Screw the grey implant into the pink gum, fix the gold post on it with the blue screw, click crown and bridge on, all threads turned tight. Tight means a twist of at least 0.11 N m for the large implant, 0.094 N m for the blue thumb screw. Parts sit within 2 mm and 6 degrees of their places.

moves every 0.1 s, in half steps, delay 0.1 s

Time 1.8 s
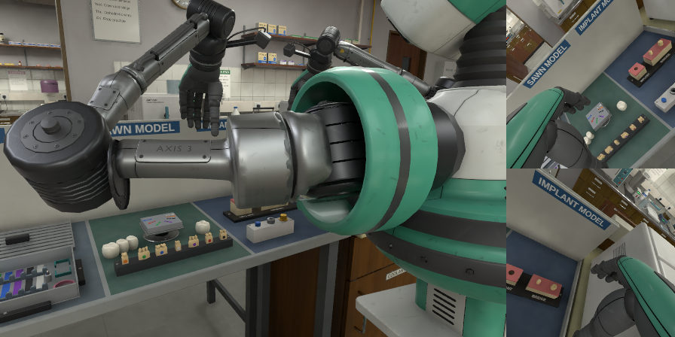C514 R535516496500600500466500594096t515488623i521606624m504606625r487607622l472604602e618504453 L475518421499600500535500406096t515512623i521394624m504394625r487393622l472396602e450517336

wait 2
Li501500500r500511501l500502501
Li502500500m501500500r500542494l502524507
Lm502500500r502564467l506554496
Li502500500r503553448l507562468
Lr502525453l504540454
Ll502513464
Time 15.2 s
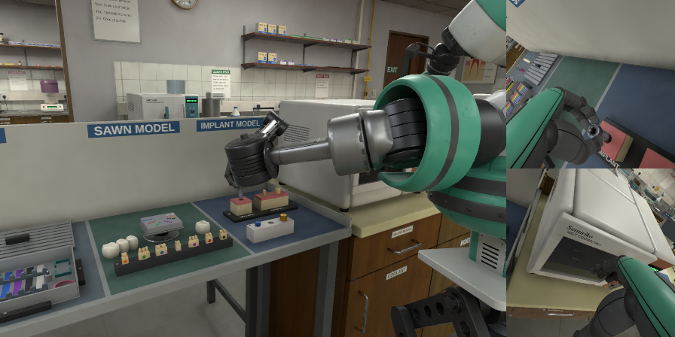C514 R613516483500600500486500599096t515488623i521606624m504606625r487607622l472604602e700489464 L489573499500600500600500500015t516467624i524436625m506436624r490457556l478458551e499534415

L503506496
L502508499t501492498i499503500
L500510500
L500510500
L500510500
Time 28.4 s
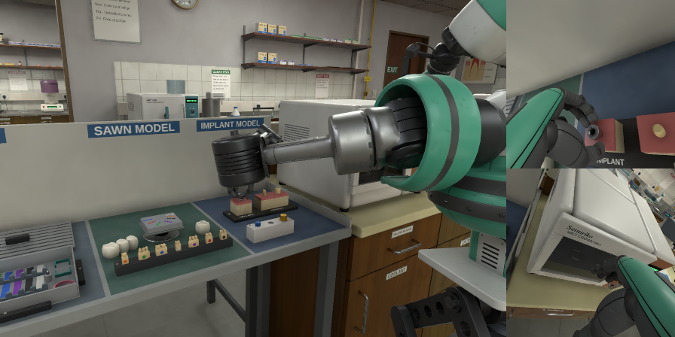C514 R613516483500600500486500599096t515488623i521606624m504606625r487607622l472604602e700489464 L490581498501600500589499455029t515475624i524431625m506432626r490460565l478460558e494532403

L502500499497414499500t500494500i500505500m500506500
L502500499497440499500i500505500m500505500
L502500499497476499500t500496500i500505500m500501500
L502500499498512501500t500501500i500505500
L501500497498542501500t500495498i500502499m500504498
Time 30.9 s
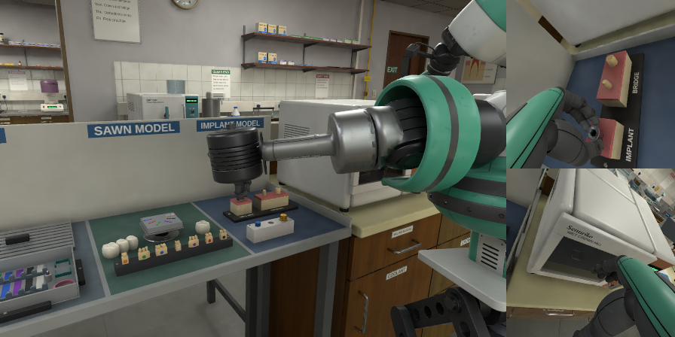C514 R613516483500600500486500599096t515488623i521606624m504606625r487607622l472604602e700489464 L489582499499600499473499404019t515471625i524437625m505437625r491459558l478460553e491527394

L503500501500410500500i500495500
L500500500500408500500t500503500r499499504l500501502
L500500500498400501500r499500504l500500502e504512527
L498498501498392501500t500499500
L500498500498390501500r500500502l500500502
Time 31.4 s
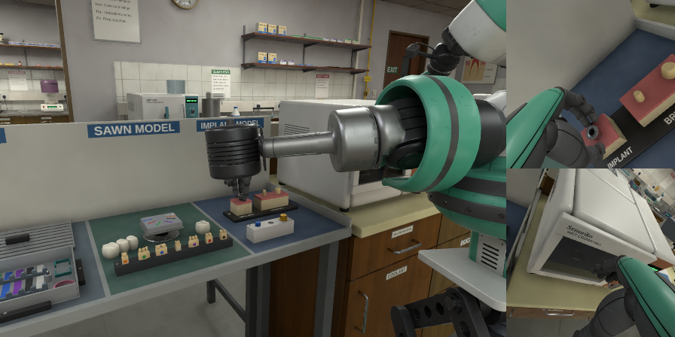C514 R613516483500600500486500599096t515488623i521606624m504606625r487607622l472604602e700489464 L490582498501600499549499413031t515477624i524431625m506431625r490459562l479461556e491525393

L500500500498390501500t500496500i500502500m500504500r500501503l500500503
L500500500498392501500t500495500i500504500m500505500
L500500500498398501500t500495500m500505500
L502500499496412500500t500496500i500504500m500505500
L502500499496432500500t500496500i500504500m500505500e533514562
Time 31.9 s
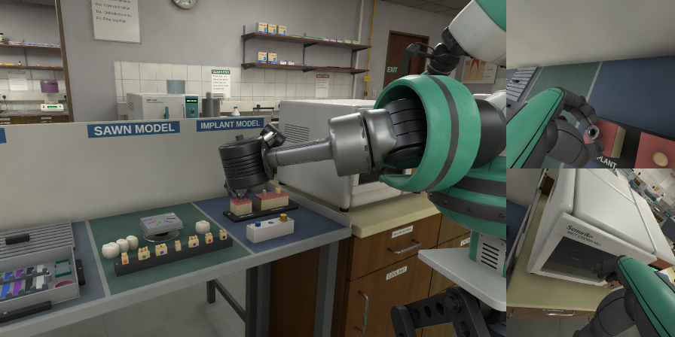C514 R613516483500600500486500599096t515488623i521606624m504606625r487607622l472604602e700489464 L490581499501600501599499485022t515472624i524434625m506435625r490460566l478461560e497535410

L501500497497462499500t500496500i500504500m500505500
L501500497498490501500t500499500i500504500m500501499
Lt500501500i500504500
Lt500494498i499501499m500504498l501500499
L500500500t501486496i499505498m500508497r500500497l501500498
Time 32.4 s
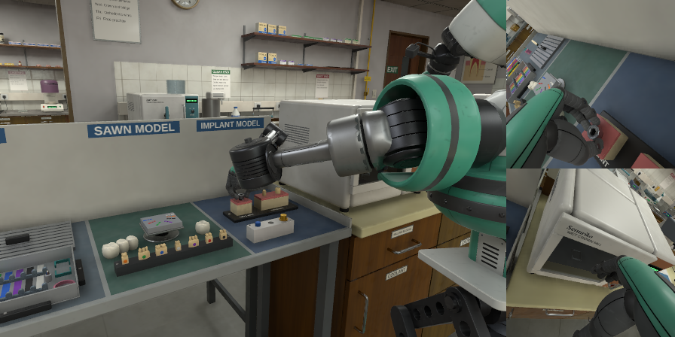C514 R613516483500600500486500599096t515488623i521606624m504606625r487607622l472604602e700489464 L490581498500600500599500515017t515470625i524438626m506437626r490460566l478461560e501537418

Lt501485496m500508498l501500497
Lt501484495i499507498m500508497r500500497
L500498500500506500500m500509497r500500497l501500497
L500500500500514500500r500500497
L500500500502530499500l501500498
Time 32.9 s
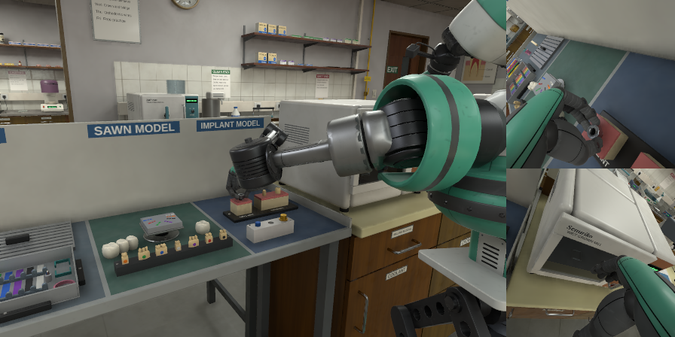C514 R613516483500600500486500599096t515488623i521606624m504606625r487607622l472604602e700489464 L490581498500600500599500514014t515468624i524439625m506439625r490460563l479461557e501537418

L500500500502548499500r500500497l500500498
L500500500502570499500
L500500500500588500500t501484495i498507498r500499497l500500498
L502500499500600500500
L502500499501606497500t501483494r500499498l500499498
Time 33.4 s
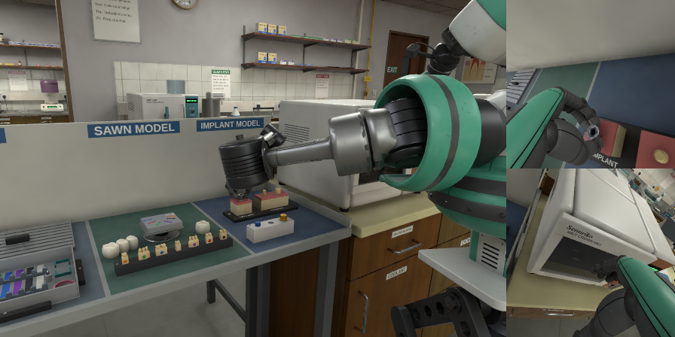C514 R613516483500600500486500599096t515488623i521606624m504606625r487607622l472604602e700489464 L489582498500600500594499467014t515468624i524439625m506439625r490460559l479461554e495533406

L503500501501610497500t502481494i499509497m499510496r500499498
L503498501502610499500t502479492i499511496m499511495l500499499
L503498501504604498500t502478492r500499499l500499499
L503498501504598498500r499498499
L501498502502594499500l500499499
